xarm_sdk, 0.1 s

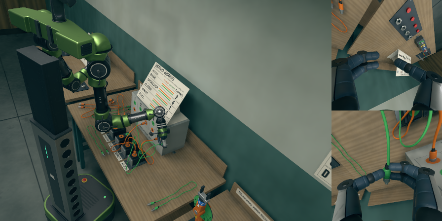R 316 -531 208, 6 -8 -100, 59 81 -3, 6, tips 0 -12 127, 12 11 130, -12 12 130. L 572 421 344, 33 42 -85, -37 88 29, 30, tips 0 24 129, 12 -23 131, -12 -23 131. Base. Camera -696 -1148 1359, 69 43 -59, 59 -80 11
right.set_servo_cartesian([315.8, -530.9, 208.1, -178.3, 5.1, 144.0])
right.set_gripper_position(41)
right.move_thumb(0.0, -11.6, 126.6)
right.move_index(11.5, 11.5, 130.2)
right.move_middle(-11.5, 11.6, 130.3)
left.set_servo_cartesian([572.3, 420.6, 344.1, 161.0, 26.2, -166.1])
left.set_gripper_position(200)
left.move_thumb(0.0, 23.9, 129.3)
left.move_index(11.5, -22.6, 130.5)
left.move_middle(-11.5, -23.2, 130.8)
base.move(0.0, 0.0, 0.0)

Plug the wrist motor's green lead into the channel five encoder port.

right.set_servo_cartesian([344.5, -463.3, 233.9, -180.0, 4.9, 156.7])
right.set_gripper_position(0)
right.move_thumb(0.0, 4.7, 115.2)
right.move_index(11.5, -3.7, 121.1)
right.move_middle(-11.5, -3.6, 121.3)
left.set_servo_cartesian([572.0, 420.7, 344.1, 161.1, 26.1, -166.1])
left.set_gripper_position(202)
left.move_thumb(0.0, 23.8, 129.3)
left.move_index(11.5, -22.8, 130.6)
left.move_middle(-11.5, -23.3, 130.9)
base.move(0.1, 0.1, 0.0)
